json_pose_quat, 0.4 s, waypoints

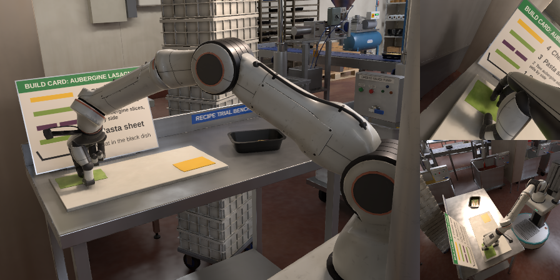R 877 197 910, 4 -2 -100, 98 -19 4, 21, tips 23 37 154, 24 96 156, 9 62 105, -14 57 94, -30 56 85. Camera -247 625 1387, 74 -60 -31, -64 -76 -5
{"arm": {"position": [0.877, 0.197, 0.910], "rotation": [0.019, 0.772, 0.636, 0.009], "gripper": 0.021, "thumb": [0.023, 0.037, 0.154], "index": [0.024, 0.096, 0.156], "middle": [0.009, 0.062, 0.105], "ring": [-0.014, 0.057, 0.094], "little": [-0.030, 0.056, 0.085]}}

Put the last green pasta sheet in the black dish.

{"arm": {"position": [0.877, 0.196, 0.904], "rotation": [0.019, 0.772, 0.636, 0.008], "gripper": 0.006, "thumb": [0.024, 0.049, 0.155], "index": [0.024, 0.093, 0.157]}}
